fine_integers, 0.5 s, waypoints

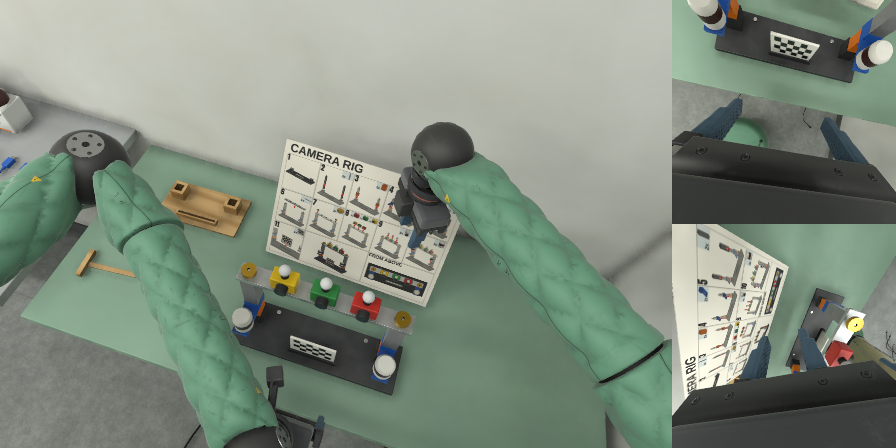R 732 -375 316, 0 0 -100, -88 -48 0, 40. L 398 -251 174, 44 -1 -90, -2 -100 0, 110. Base. Camera 269 -315 978, 55 9 -83, 28 -96 8
73239,-37511,31622,-27046,15981,-4,3959,39776,-25135,17356,30573,-298,7056,11000,0,0,0

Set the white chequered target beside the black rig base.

done
